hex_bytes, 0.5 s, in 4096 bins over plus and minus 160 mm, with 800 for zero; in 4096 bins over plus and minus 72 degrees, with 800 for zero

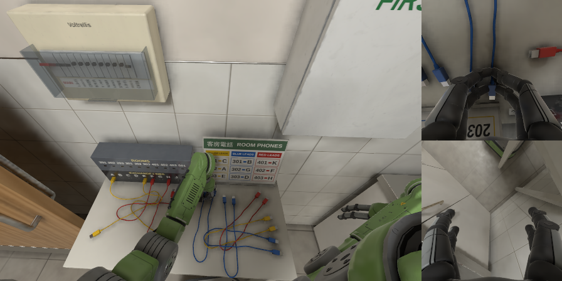R 534 673 190, 0 100 0, -72 0 69, 126, tips 18 -74 147, 18 74 147, -18 74 147, -18 -74 147. L -29 797 373, 0 100 0, -99 0 16, 0, tips 18 4 145, 18 -5 145, -18 -11 146, -18 13 146. Base. Camera 1653, 0 75 66, 100 0 0

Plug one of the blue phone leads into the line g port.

8008008008008008000008008008008008008008008008008008008009048BA628800800800FFF800800800800800800800800800800800800800800800
